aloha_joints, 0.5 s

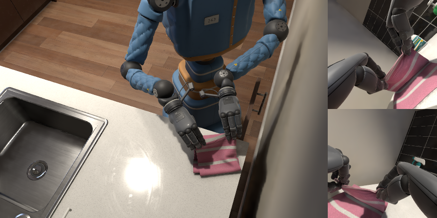R joints 21 36 -2 111 27 -46 33, 621 -340 993, 61 26 -75, 79 -19 58, 0, tips 15 35 124, 24 48 124, 6 48 125, -13 48 120. L joints 71 -17 -89 59 -26 -57 85, 630 -234 976, 77 -16 -62, -55 33 -76, 0, tips 15 -36 125, 24 -50 125, 6 -51 125, -13 -48 121. Torso joints 343. Camera 990 -549 1817, -55 15 -82, 38 92 -8
[1.238, -0.289, -1.548, 1.028, -0.449, -0.996, 1.490, 0.00, 0.015, -0.036, 0.125, 0.024, -0.050, 0.125, 0.006, -0.051, 0.125, -0.013, -0.048, 0.121, 0.368, 0.636, -0.040, 1.945, 0.477, -0.807, 0.572, 0.00, 0.015, 0.035, 0.124, 0.024, 0.048, 0.124, 0.006, 0.048, 0.125, -0.013, 0.048, 0.120, 0.343]

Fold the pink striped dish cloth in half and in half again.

[1.293, -0.338, -1.502, 0.910, -0.408, -0.899, 1.462, 0.00, 0.018, -0.052, 0.120, 0.023, -0.041, 0.121, 0.006, -0.048, 0.123, -0.013, -0.047, 0.120, 0.464, 0.655, -0.064, 1.885, 0.522, -0.831, 0.552, 0.00, 0.018, 0.051, 0.120, 0.023, 0.042, 0.122, 0.006, 0.044, 0.123, -0.013, 0.047, 0.120, 0.343]
